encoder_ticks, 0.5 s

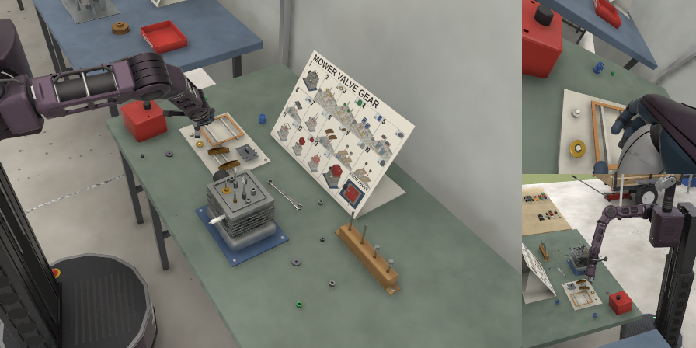R joints 96 -3 -146 75 -1 7 113, 510 105 84, 0 0 -100, 34 94 0, 21, tips 14 16 91, 14 63 91, 5 37 62, -8 34 55, -18 33 49. Torso joints 734. Base. Camera 361 -1092 1080, 20 68 -70, 96 -27 1
3140,2019,392,2900,2032,2126,3332,21,14,16,91,14,63,91,5,37,62,-8,34,55,-18,33,49,734,0,0,2048

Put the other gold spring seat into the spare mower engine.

3034,2002,459,2722,1871,2238,3387,21,14,16,90,13,62,91,5,37,62,-8,34,55,-18,33,50,735,0,0,2048
